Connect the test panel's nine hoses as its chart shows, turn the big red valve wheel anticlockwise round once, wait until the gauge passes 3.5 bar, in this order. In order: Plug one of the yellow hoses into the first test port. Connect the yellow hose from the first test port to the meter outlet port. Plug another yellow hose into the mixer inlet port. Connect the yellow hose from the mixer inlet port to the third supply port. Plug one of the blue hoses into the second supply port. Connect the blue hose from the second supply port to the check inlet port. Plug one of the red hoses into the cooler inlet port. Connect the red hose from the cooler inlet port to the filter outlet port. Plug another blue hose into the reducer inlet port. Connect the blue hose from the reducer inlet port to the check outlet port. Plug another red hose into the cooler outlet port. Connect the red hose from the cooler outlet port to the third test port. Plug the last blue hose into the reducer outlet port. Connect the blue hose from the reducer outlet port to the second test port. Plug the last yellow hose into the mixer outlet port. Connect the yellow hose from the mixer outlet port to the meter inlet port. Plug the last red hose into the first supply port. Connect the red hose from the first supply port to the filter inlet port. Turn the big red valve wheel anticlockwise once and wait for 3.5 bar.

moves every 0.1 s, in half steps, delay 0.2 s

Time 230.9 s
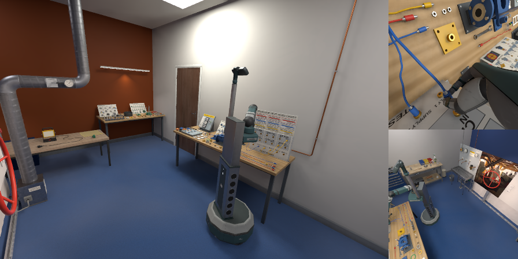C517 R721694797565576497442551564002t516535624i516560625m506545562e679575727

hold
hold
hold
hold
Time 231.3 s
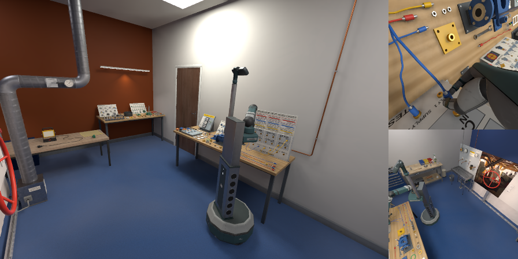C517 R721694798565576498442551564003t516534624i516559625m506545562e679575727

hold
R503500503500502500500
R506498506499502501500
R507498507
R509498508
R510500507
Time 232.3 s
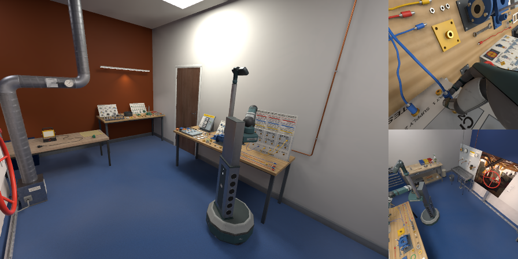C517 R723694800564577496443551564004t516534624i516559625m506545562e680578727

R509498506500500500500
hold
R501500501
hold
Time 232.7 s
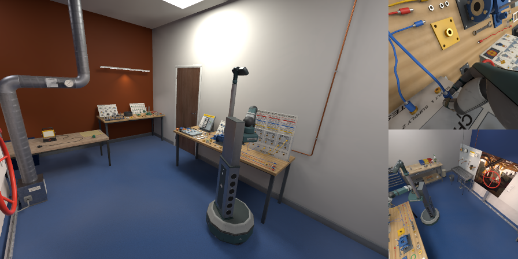C517 R725694801564577496443551564003t516534624i516559625m506545562e681579728

hold
hold
hold
hold
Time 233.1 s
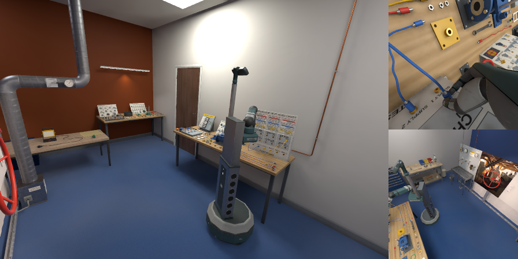C517 R725694802564577496443551564003t516534624i516559625m506545562e681580728

R503500500
hold
Rt500509498i501493498
Rt500511497i501491497
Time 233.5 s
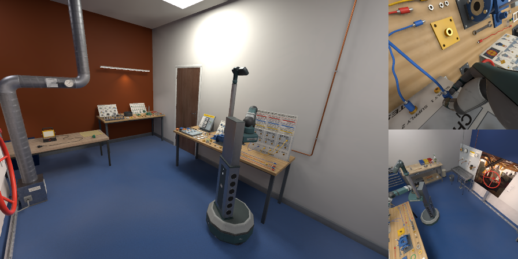C517 R725694802564576496443551564003t516534624i516559625m506545562e681580728

Rt501513496i502489496
Rt501514495i503486495
Rt501516494i503484494
Rt501515495i502485495
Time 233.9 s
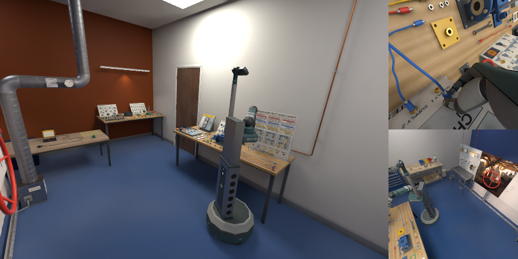C517 R725694802564576496443551564003t516534624i516559625m506545562e681580728

Rt500512496i501488496
R503498500t501513496i502486495
R504498501t501516494i503483493
R506498503500500500500t501519493i503480492
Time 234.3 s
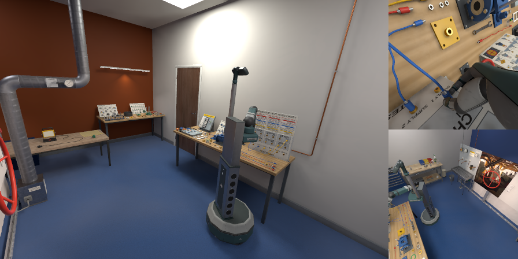C517 R725694802564576496443551564002t516535624i516559625m506545562e681580728

R507500504t502523491i504478490
R510500504t502525489i504475488
R510500504t503528488i506473487
R511498503
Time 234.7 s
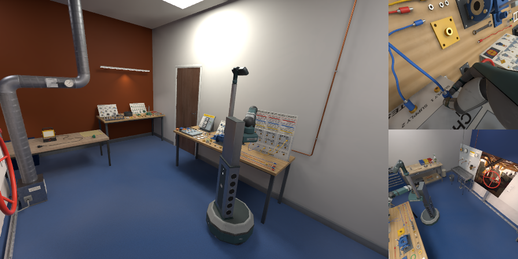C517 R726693802564576496443552564002t516535624i516559625m506545562e681580728

R511500503
hold
hold
hold
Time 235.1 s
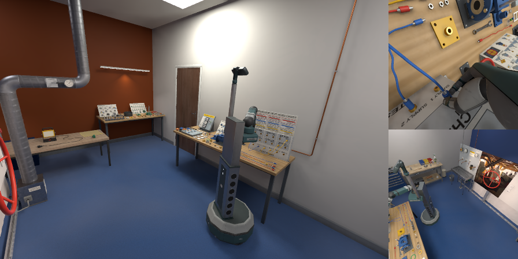C517 R726693802564576496443552563001t516536624i516559625m506545562e682581728

hold
R504500499t501514495i503485495
R501500499t500501500i500499500
R499502496t500498500i500502500
R497502494t500497500i499503500
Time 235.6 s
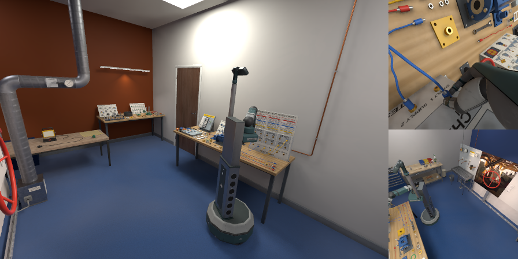C517 R726693802564576496443552564001t516536624i516559625m506545562e682581728

R490504493
R484504488499498501500
R484504485i500499500
R486504486
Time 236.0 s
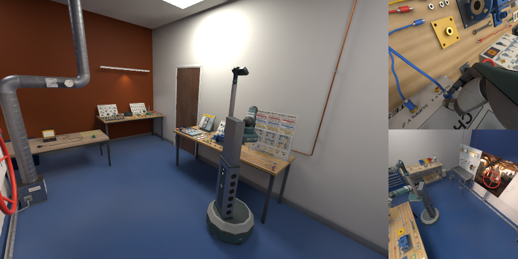C517 R725694801564577496443551564006t516533624i515563625m506545562e681580728

R491502492t500498500m500500502
Ri500501500m500497504
Rm500500505
Rm500498506
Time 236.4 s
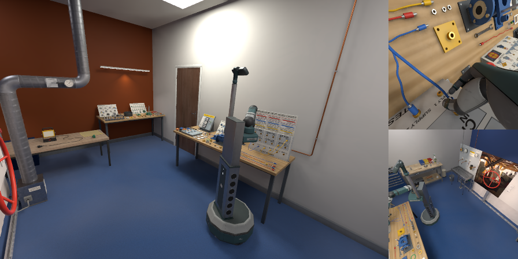C517 R723695799564577496442552563006t516532624i515562625m506545562e680577727

Rt499504500i500495500m500501509
Ri500495500
Ri500495500
R500500500t500503500i501495500
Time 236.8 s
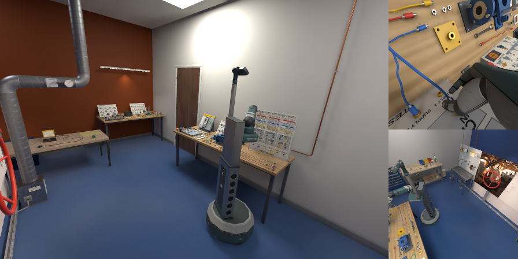C517 R722695799564577496442552563007t516531624i515563626m507543570e680577727

Rt500503500i501495500
Rt500503500i501494500
Rt500504500i501494499
Rt500503499m500500499
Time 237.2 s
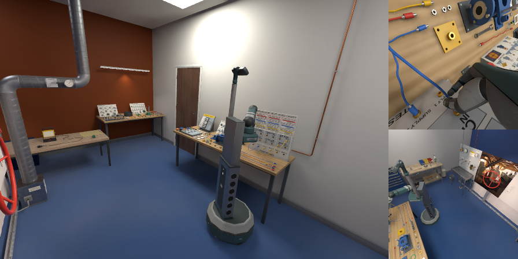C517 R722695799564577496442552563000t515535624i516556626m507544574e680577727

Rt501509497i502490496m500500497
R501500499t501514495i502485494
Rm500500497
R500500500m500500497
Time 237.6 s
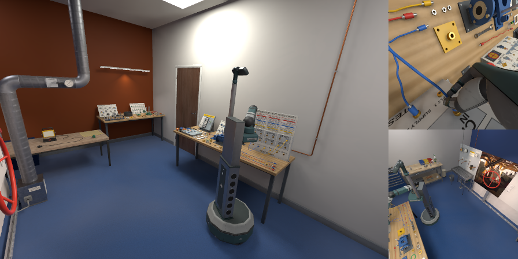C517 R722695799564577496442552563000t515536624i517554626m507544573e680577727

Rm500500497
Rm500500497
Rm500500497
hold
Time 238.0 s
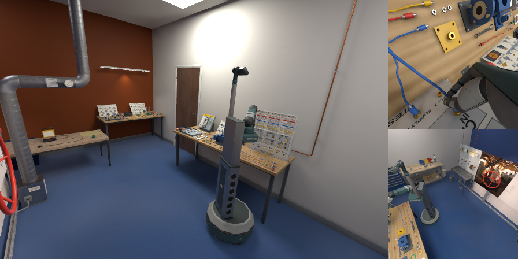C517 R722695799564577496442552563000t515537624i516553626m507544569e680578727

R504498504m500500497
R510498510
R513498513m500500497
R517494514
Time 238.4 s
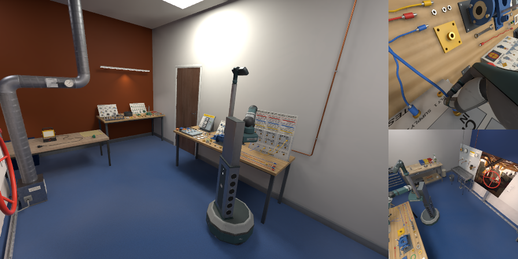C517 R722695799564577496442552563000t515537624i516553626m507544566e680578727

R520494514501500499500
R520494514
R521494515
R524494515
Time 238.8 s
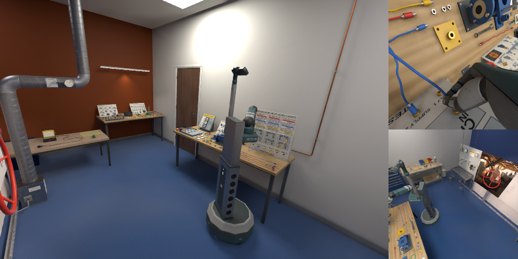C517 R723694800564577495442552562000t518536624i516553626m507544564e681579728

R523494517
R523494517
hold
hold
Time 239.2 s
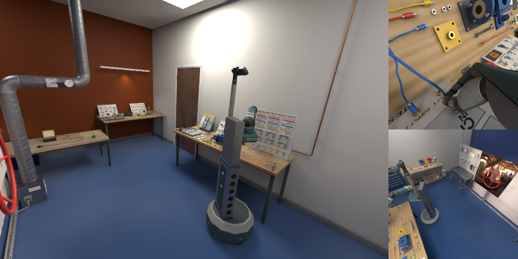C517 R723694800564577495442553562000t518536624i516553625m507544564e681580728

hold
hold
R524494518
R523494519
R523494519
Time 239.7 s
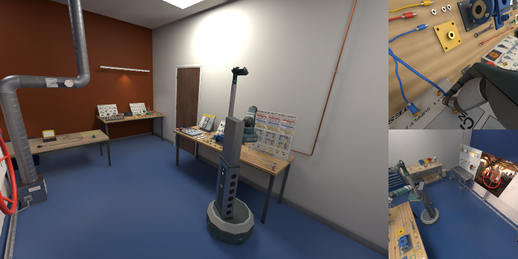C517 R723694800564577494442553562000t518536624i516553625m507544564e681580728

R523496519
R523498519
R524500518
R523500517
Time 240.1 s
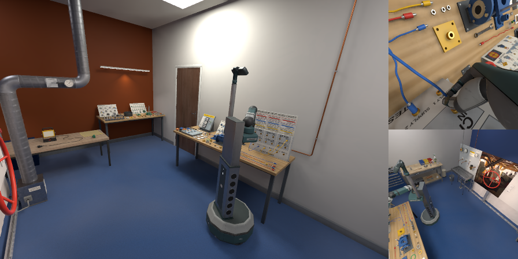C517 R723694800564577494442553562000t518535624i517552625m507544564e681580728

R523498514
R524494512
R524492515
R523492517
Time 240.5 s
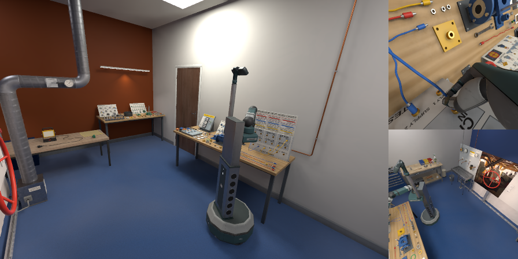C517 R723694800564577495442553562000t518536624i516552625m507544564e681580728

hold
hold
R524494518
hold
